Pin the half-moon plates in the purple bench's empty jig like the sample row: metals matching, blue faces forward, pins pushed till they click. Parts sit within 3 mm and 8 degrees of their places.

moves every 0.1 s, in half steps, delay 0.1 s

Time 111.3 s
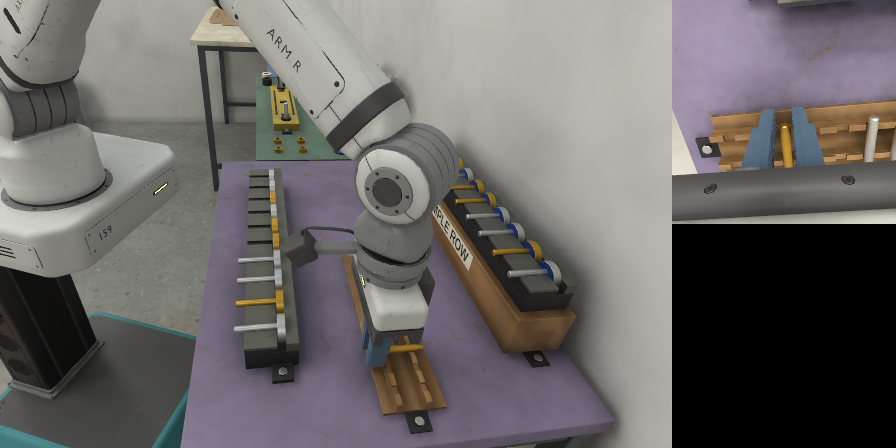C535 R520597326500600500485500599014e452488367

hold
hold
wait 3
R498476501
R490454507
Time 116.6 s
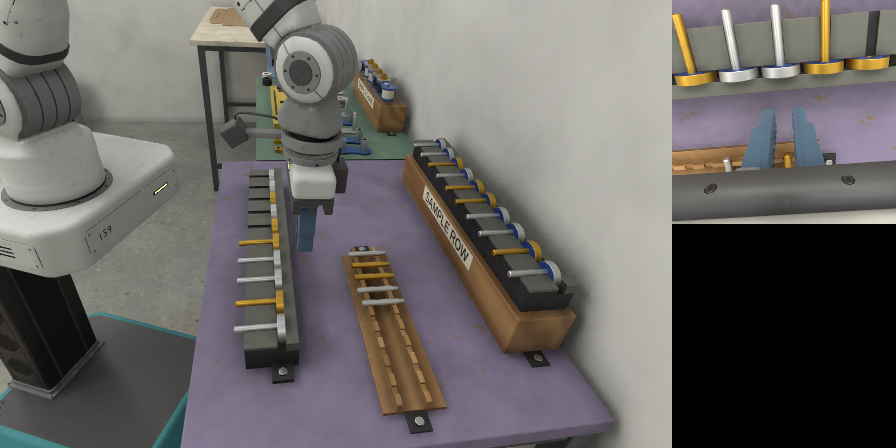C535 R500585361497600500484499599014e435468387

R563522484
R536526491
R514520497
hold
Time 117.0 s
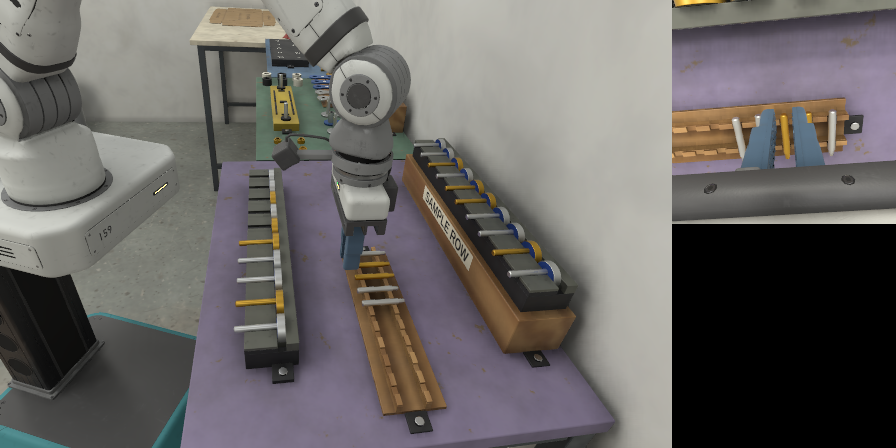C535 R513589357500600500484500599014e444474384

hold
hold
hold
R500510500
R500522500
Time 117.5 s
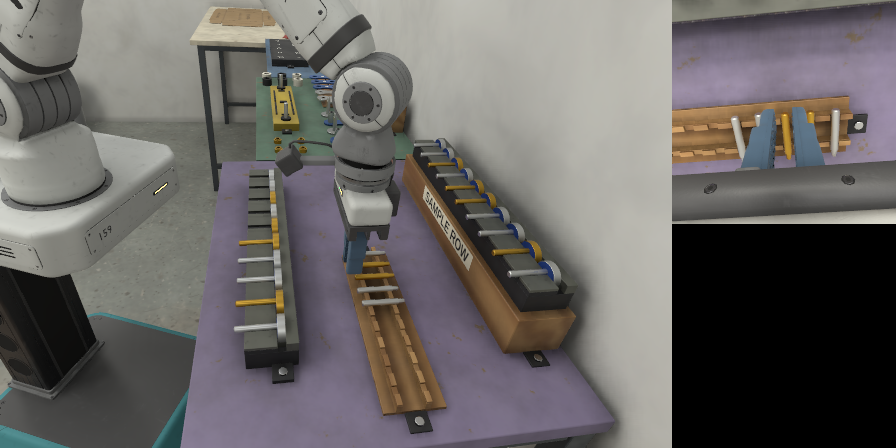C535 R514590357500600500484500599014e445475384

R501530502
R501528502
R503520501
R503512501
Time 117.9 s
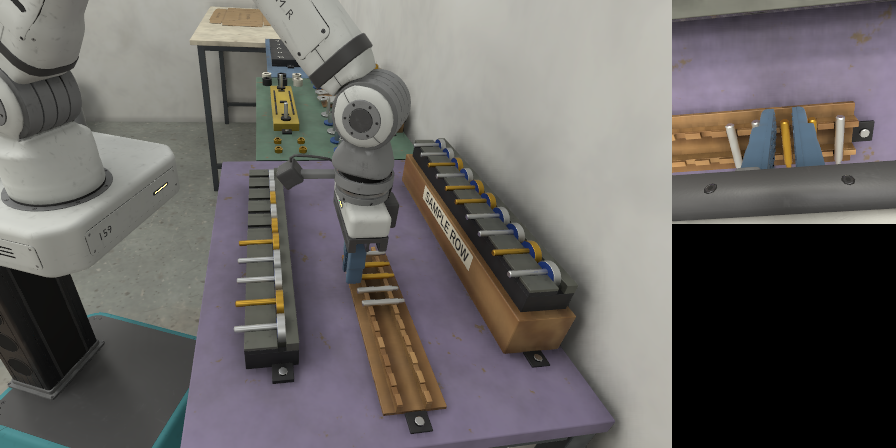C535 R514595357500600500484500599014e447477383

hold
R500500500
R499498498500502500486
hold
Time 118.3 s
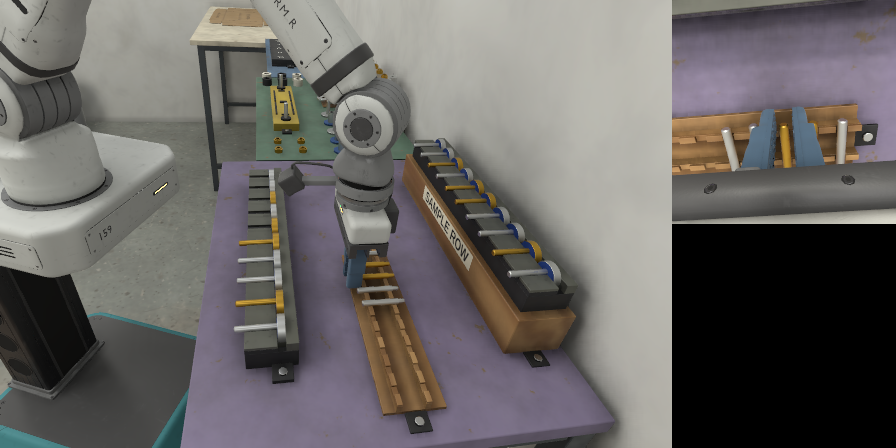C535 R515597357500600500484500599014e448478383

R500500500
hold
hold
hold
R498478501
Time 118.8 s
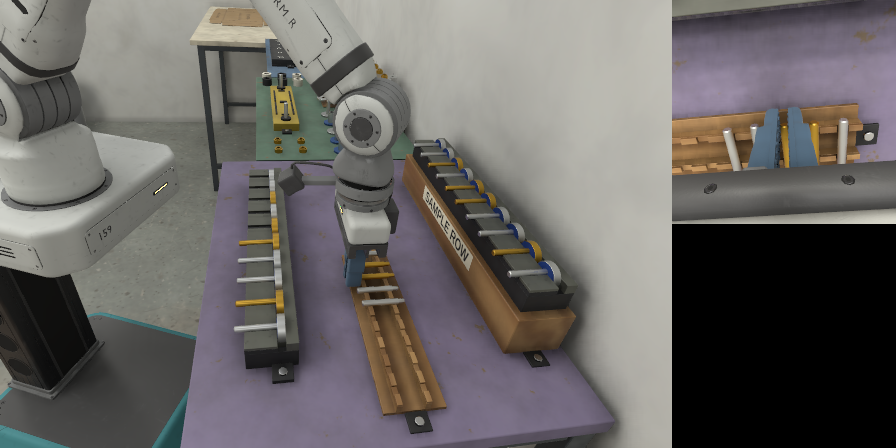C535 R515597357500600500484500599007e448478383

R491456505
R462446517
R429456532
R405472543
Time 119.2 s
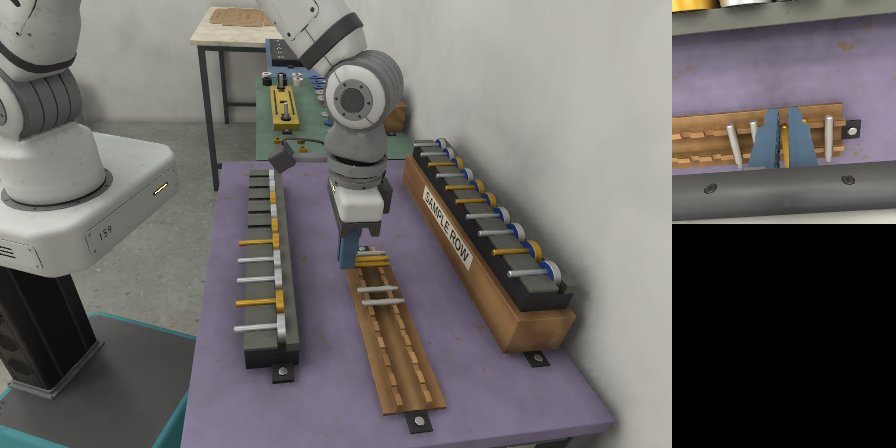C535 R510589359500600500484500599007e443474385

R398488547
R396498546
R394500547501498502500
R394500547
